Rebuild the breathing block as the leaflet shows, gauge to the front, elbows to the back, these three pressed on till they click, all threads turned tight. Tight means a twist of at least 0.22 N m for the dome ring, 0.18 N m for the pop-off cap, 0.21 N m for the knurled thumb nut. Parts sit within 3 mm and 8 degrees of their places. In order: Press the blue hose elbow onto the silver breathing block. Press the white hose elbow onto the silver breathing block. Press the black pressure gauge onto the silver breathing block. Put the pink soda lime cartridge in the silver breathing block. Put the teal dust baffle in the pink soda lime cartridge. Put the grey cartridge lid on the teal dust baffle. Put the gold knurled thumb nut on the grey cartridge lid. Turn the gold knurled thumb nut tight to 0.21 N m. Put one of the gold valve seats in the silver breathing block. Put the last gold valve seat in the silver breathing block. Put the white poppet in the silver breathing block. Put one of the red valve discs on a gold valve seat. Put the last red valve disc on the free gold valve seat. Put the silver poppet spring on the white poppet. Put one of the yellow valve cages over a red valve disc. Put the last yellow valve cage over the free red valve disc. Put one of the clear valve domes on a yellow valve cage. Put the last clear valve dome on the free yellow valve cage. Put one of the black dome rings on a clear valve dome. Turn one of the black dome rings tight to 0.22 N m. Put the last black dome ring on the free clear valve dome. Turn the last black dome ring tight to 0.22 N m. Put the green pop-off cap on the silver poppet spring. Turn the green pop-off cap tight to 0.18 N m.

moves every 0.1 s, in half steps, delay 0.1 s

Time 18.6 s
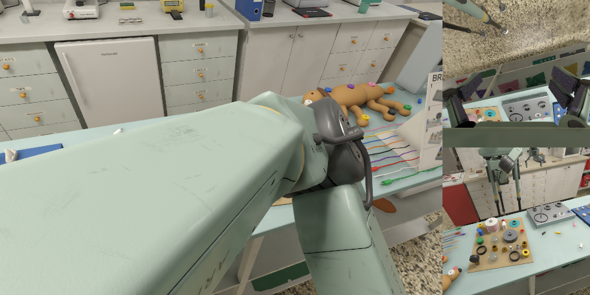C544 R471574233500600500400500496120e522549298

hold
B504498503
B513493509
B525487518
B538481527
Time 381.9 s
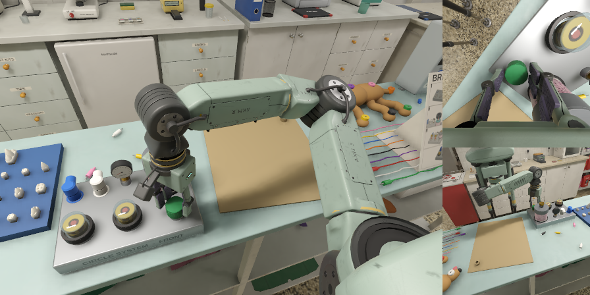C544 R476620326500600500408500539050e557575362

R500500500500392500500e498504501
R500500500500392500500e502496499
R500500500500390500500e498504501
R500500500500390500500e502496499
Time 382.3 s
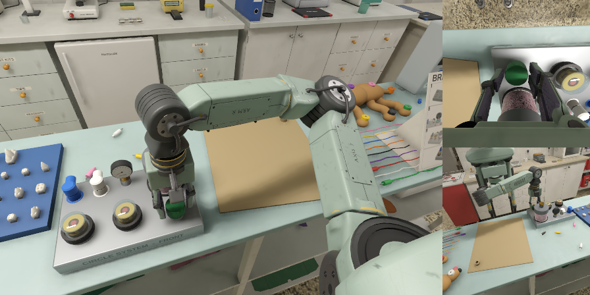C544 R476620326500600500408500462050e557575362

R500500500500390500500e498504501
R500500500500402500500e500500500
R500500500500422500500e503492498
R500500500500452500500
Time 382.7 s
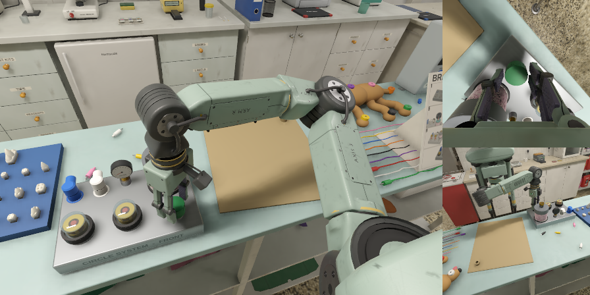C544 R476620326500600500457500410050e557575362

R500500500500478500500
hold
hold
R500500500500500500487
hold
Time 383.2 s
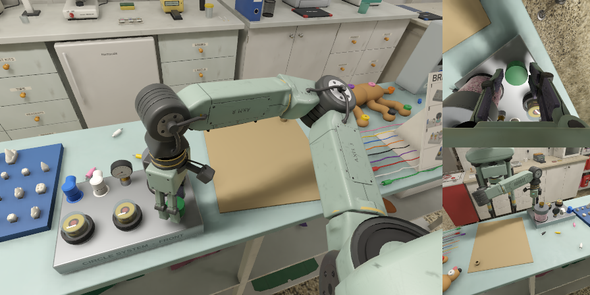C544 R476620326500600500472500404050e557575362

hold
hold
hold
hold
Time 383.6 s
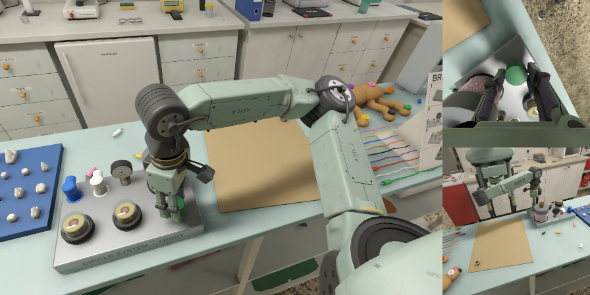C544 R476620326500600500472500404042e557575362

R500500500500500500494
hold
R500500500500512500500
R500500500500534500500
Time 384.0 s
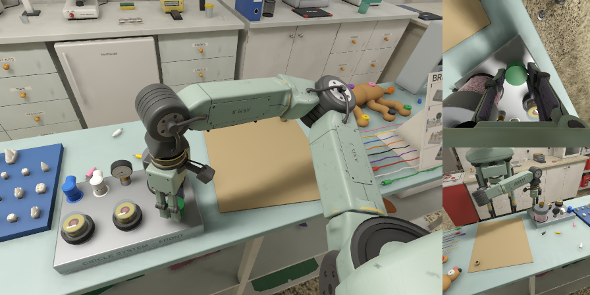C544 R476620326500600500472500404042e557575362

R500500500500560500500e510466490
R500500500500586500500
R500500500500604500500
R500500500500610500500e505482493
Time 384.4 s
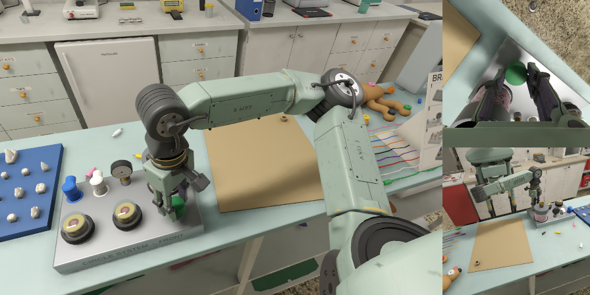C544 R476620326500600500436500423042e559569360

R500500500500610500500e504490495
R501500502500612500500e500502500
R501500502500610500500e498504501
R501500502500610500500e498504501
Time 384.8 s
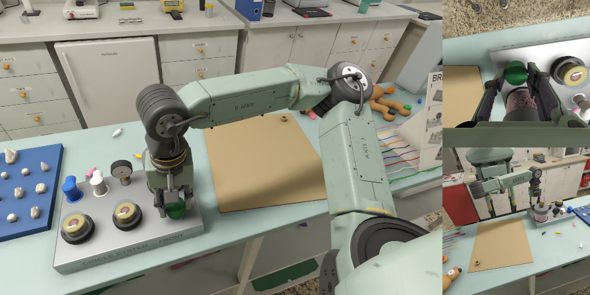C544 R476620325500600500400500492042e560566359

R501500502500610500500e502498499
R501500502500612500500e502498499
R501500502500612500500e499506503
R501500502500610500500e500500500
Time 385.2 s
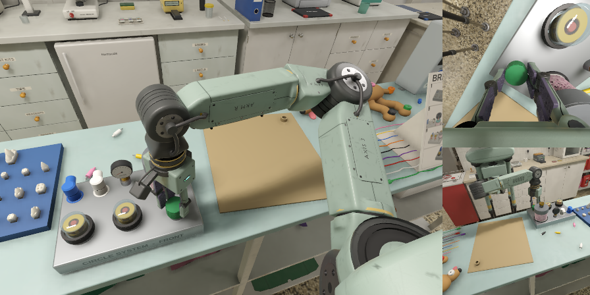C544 R476620325500600500425500566042e560566359

R503500501500610500500e500502500
R503500501500610500500e502498499
R503500501499612498500e499506503
R503500501499612498500e502496499
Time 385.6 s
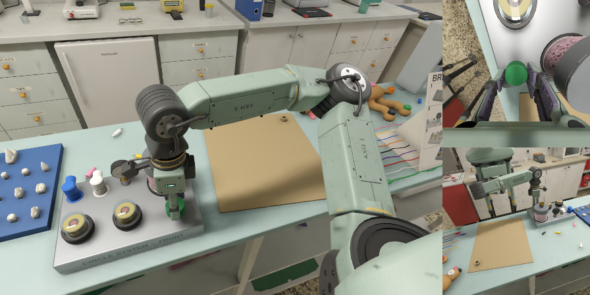C544 R476620326500600501494499600042e560566359

R503500501500608500500e501504502
R503500501498612501500e503504501
R503500501498610501500e503504501
R502500499497610499500e502498499
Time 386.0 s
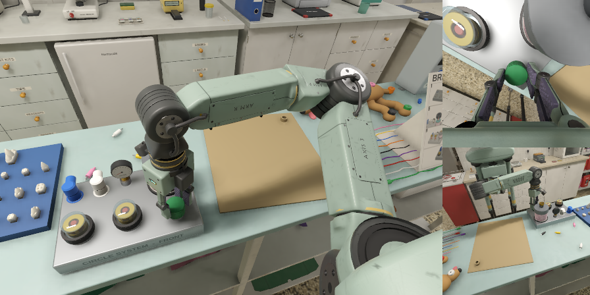C544 R476620326500600501568499573042e560566359

R502500499498610501500e503502501
R502500499498610501500e500512504
R502500499500608500500e503502501
R502500499500610500500e507480492
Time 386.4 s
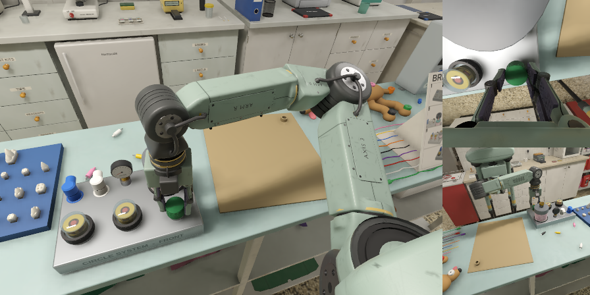C544 R476620326500600500600500502042e559566359

R502500499500598500500e505492497
R502500499500576500500e503500501
R502500499500550500500
hold
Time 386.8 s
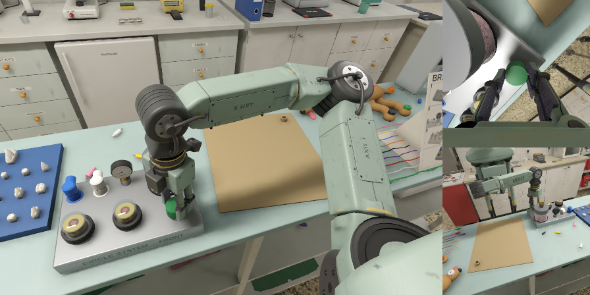C544 R476620326500600500578500438042e560565358

hold
R502500499500500500500
hold
hold
R500500500500498500510
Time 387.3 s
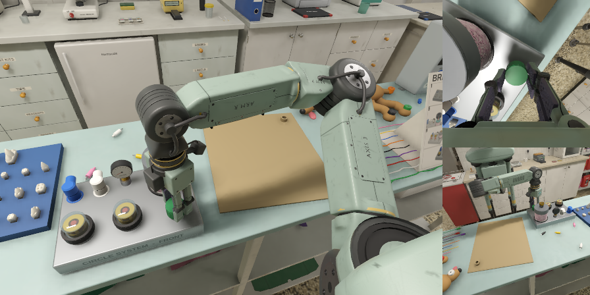C544 R476620326500600500571500430042e560564358

R500500500500498500508
hold
hold
R500500500500488500500
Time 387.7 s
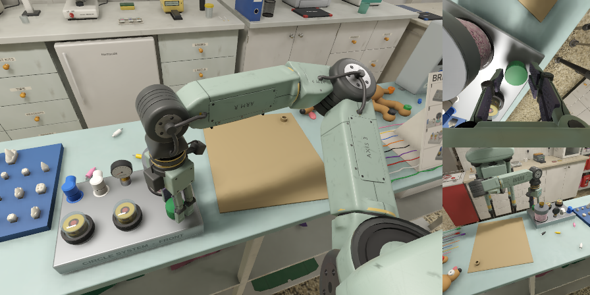C544 R476620326500600500572500430050e560564358

R500500500500468500500
R500500500500440500500
R500500500500412500500e489546518
R499500498500396500500
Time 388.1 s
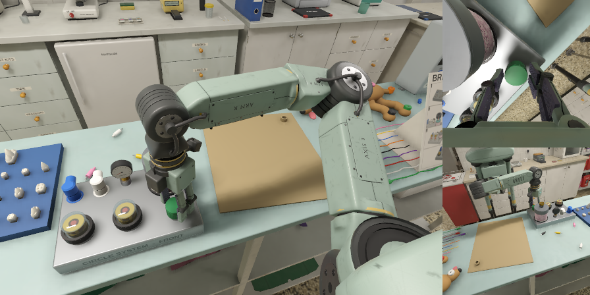C544 R476620326501600500586500449050e559566359

R500500500500388500500
R500500500500390500500e495522507
R500500500500390500500e498510504
R500500500500390500500e502496499
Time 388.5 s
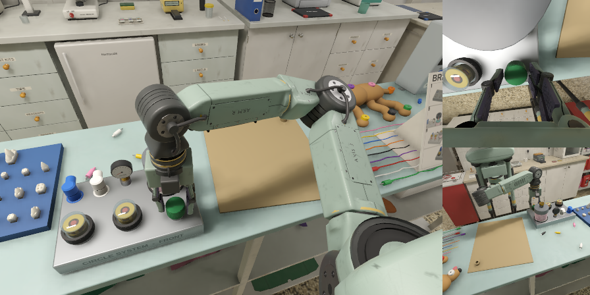C544 R476620326500600500597500524050e557575362

R500500500500388500500e501504502
R500500500500392500500e502496499
R500500500500388500500e498504501
R500500500500392500500e502496499
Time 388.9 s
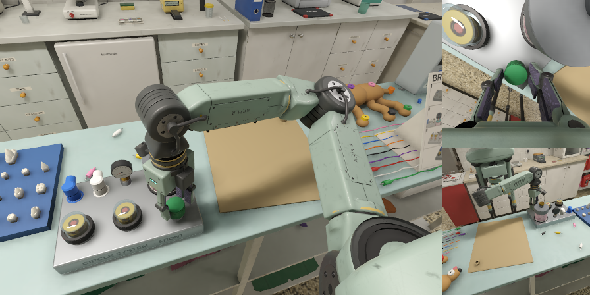C544 R476620326500600500550500586050e557575362

R500500500500390500500e501504502
R500500500500388500500e502494499
R500500500500388500500e500500500
R500500500500392500500e503492498
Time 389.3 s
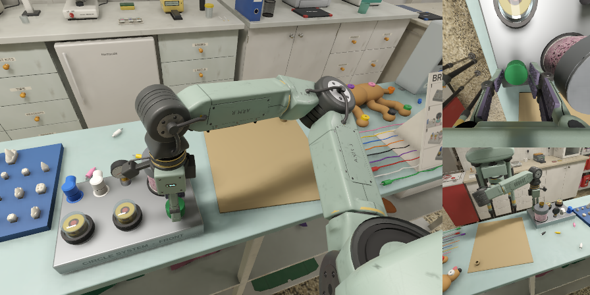C544 R476620326500600500473500596050e557575362

R500500500500392500500e501504502
R500500500500390500500e502496499
R500500500500388500500e499508503
R500500500500390500500e499506503
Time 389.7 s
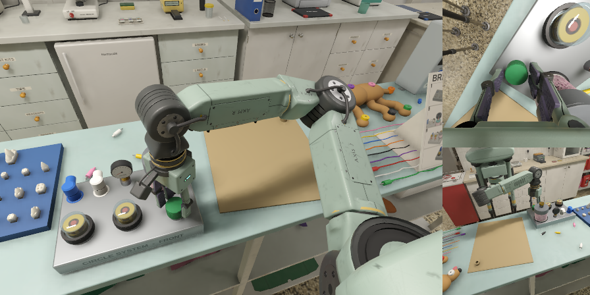C544 R476620326500600500413500549050e557575362

R500500500500390500500e498504501
R500500500500390500500e500500500
R500500500500390500500e500500500
R500500500500390500500e500500500
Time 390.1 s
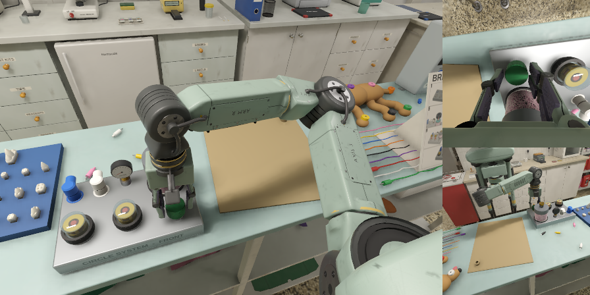C544 R476620326500600500404500471050e557576362

R500500500500390500500e502498499
R500500500500404500500
R500500500500424500500e502494499
R500500500500452500500e506480494
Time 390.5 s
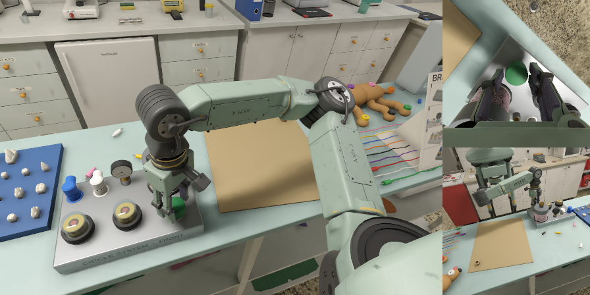C544 R476620326500600500452500412050e557577362

R500500500500478500500
R500500500
hold
R500500500500502500480
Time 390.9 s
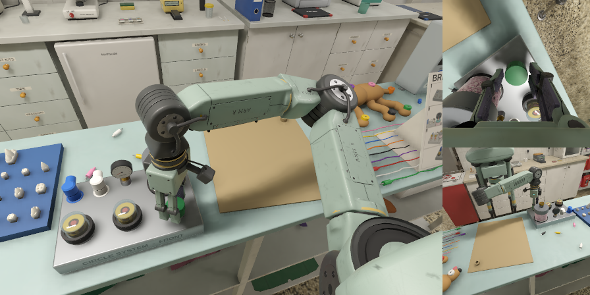C544 R476620326500600500473500404050e557574362

hold
hold
hold
hold
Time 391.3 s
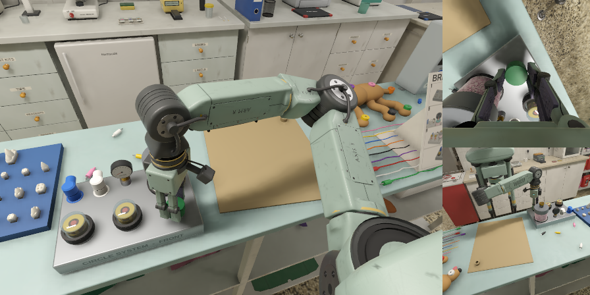C544 R476620326500600500472500404042e557574362

hold
hold
hold
R500500500500512500500
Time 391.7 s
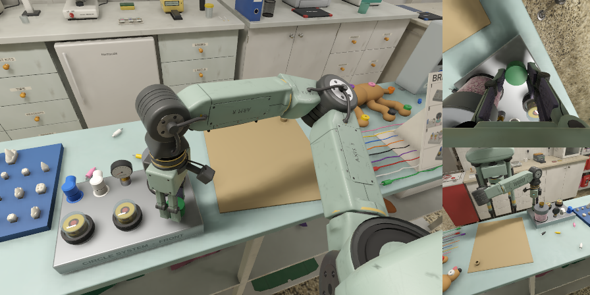C544 R476620326500600500472500404041e557574362

R500500500500534500500
R500500500500562500500
R500500500500590500500
R500500500500606500500e511462487
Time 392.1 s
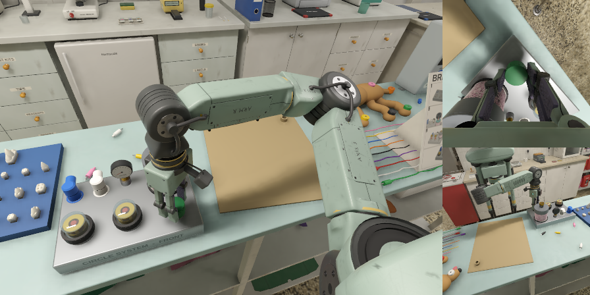C544 R476620326500600500450500413041e558571361

R500500500500612500500e507476492
R501500502500614500500e502490496
R501500502500612500500e501496497
R501500502500612500500e498506501
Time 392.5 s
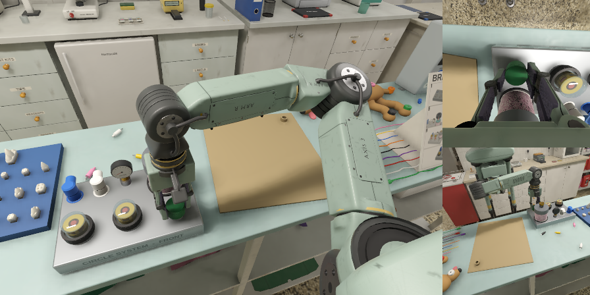C544 R476620325500600500403500475041e560566359

R501500502500612500500e500502500
R501500502500612500500e499506503
R501500502500614500500e502496499
R501500502500612500500e500500500
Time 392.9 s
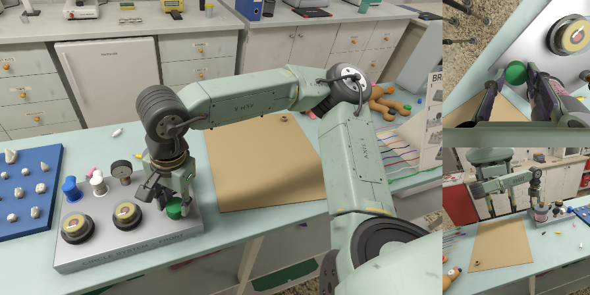C544 R476620325500600500416500554041e560566359

R501500502500616500500e500502500
R503500501500614500500e501504502
R503500501500612500500e502498499
R503500501498614501500e503496498
